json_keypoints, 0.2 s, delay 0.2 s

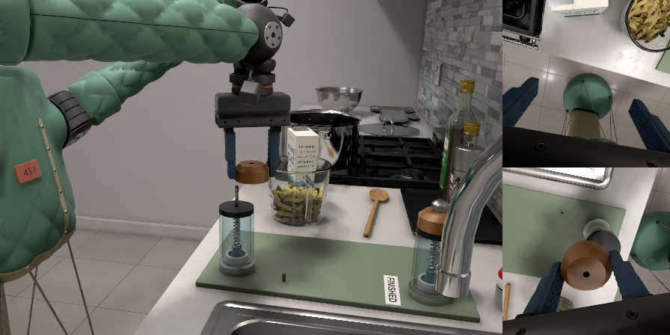R 689 -239 1098, 0 0 -100, -94 -35 0, 55. L 622 160 1205, 0 0 -100, 0 -100 0, 110. Camera 804 -964 1311, -15 95 -28, 99 16 1
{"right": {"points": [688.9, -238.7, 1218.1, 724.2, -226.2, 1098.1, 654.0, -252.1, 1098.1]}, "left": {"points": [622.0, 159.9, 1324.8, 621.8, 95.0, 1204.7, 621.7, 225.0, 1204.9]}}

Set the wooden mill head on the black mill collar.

{"right": {"points": [664.8, -238.3, 1207.5, 695.2, -227.5, 1087.5, 634.3, -250.0, 1087.6]}, "left": {"points": [621.3, 159.7, 1325.2, 621.2, 94.9, 1205.1, 621.1, 224.9, 1205.2]}}
